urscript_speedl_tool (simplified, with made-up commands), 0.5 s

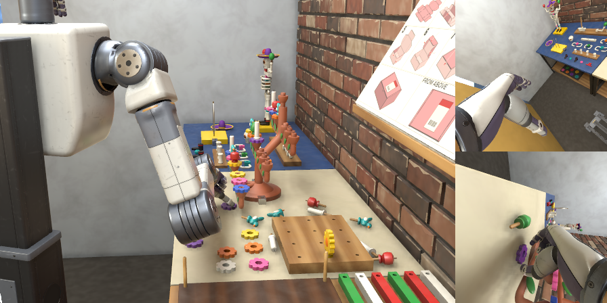R -10 573 1453, 63 71 32, -45 1 89, 33, tips 15 14 124, 15 79 126, 6 43 74, -10 40 66, -21 39 60. L -565 14 1682, 0 100 0, -27 0 -96, 96, tips 15 12 123, 21 -106 124, 4 -106 125, -13 -107 122, -28 -104 102. Base. Camera 601, 0 28 96, 100 1 0

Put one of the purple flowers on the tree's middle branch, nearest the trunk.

right: speedl(in_tool([0.009, -0.001, 0.023, -0.01, -0.01, 0.02]), a=5)
right: rq_move(168)
right: set_thumb([0.000, 0.000, 0.000])
right: set_index([0.000, 0.000, 0.000])
right: set_middle([0.000, 0.000, 0.000])
right: set_ring([0.000, 0.000, 0.000])
right: set_little([0.000, 0.000, 0.000])
left: speedl(in_tool([0.000, 0.000, 0.000, 0.00, 0.00, 0.00]), a=5)
left: rq_move(0)
left: set_thumb([0.000, 0.000, 0.000])
left: set_index([0.000, 0.000, 0.000])
left: set_middle([0.000, 0.000, 0.000])
left: set_ring([0.000, 0.000, 0.000])
left: set_little([0.000, 0.000, 0.000])
set_base([0.000, 0.000, 0.000])
